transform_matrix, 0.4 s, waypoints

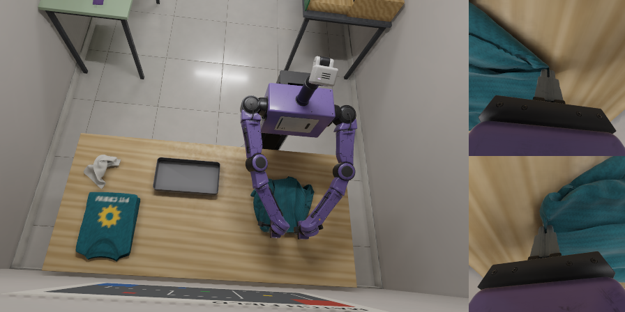R 627 -49 843, -1 0 -100, -100 -1 1, 4. L 626 103 842, -1 0 -100, 100 2 -1, 2. Base. Camera 851 -409 2479, -38 7 -92, -5 99 10
right matrix: 0.013 -1.000 -0.006 0.627 -1.000 -0.013 0.003 -0.049 -0.003 0.006 -1.000 0.843; gripper: 0.004
left matrix: -0.015 1.000 -0.008 0.626 1.000 0.015 0.001 0.103 0.001 -0.008 -1.000 0.842; gripper: 0.002
base: 0.000 0.000 0.000

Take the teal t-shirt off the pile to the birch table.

right matrix: 0.018 -1.000 0.005 0.631 -1.000 -0.018 0.003 -0.049 -0.003 -0.005 -1.000 0.841; gripper: 0.000
left matrix: -0.019 1.000 0.002 0.629 1.000 0.019 0.001 0.103 0.001 0.002 -1.000 0.840; gripper: 0.005
base: 0.000 0.000 0.001
